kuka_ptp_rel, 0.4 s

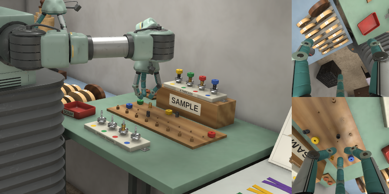R joints 90 26 -91 86 -125 109 85, 549 -124 84, -1 0 -100, -50 87 0, 24, tips 0 -20 146, 17 10 146, -17 10 147. L joints 121 51 -94 120 -104 120 -60, 382 232 260, 0 0 -100, 0 -100 0, 142, tips 0 82 147, 71 -41 147, -71 -41 147. Torso joints 299. Base. Camera -494 -1268 559, 64 70 -30, 75 -66 4

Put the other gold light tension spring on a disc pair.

R: PTP_REL {A1 -2.06, A2 -9.21, A3 -1.06, A4 -17.95, A5 0.76, A6 -3.16, A7 -7.16}
R: GRIP(24.0)
L: PTP_REL {A1 0.04, A2 -0.02, A3 0.06, A4 0.11, A5 0.04, A6 0.02, A7 0.13}
